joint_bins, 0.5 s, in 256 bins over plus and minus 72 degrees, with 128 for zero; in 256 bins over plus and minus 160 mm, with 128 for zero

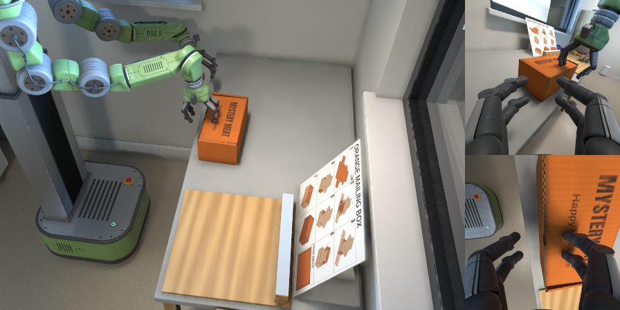R joints -22 2 59 39 33 -111 60, 560 -19 889, 15 0 -99, 99 -4 15, 67, tips 19 -43 146, 18 40 146, -18 40 146, -18 -43 147. L joints 34 -17 52 40 112 -101 29, 533 203 906, 60 -78 -18, -76 -62 19, 45, tips 19 30 147, 18 -30 146, -18 -31 146, -18 31 147. Torso joints 754. Base. Camera 822 -1252 2104, -8 66 -75, 99 14 1

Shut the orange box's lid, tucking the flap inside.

128 128 127 128 127 129 127 143 128 128 128 128 130 128 128 131 128 128 128 128 128 128 128 128 128 128 128 91 128 128 128 128 128 128 128 128 128 128 128 128 128 128 128 128
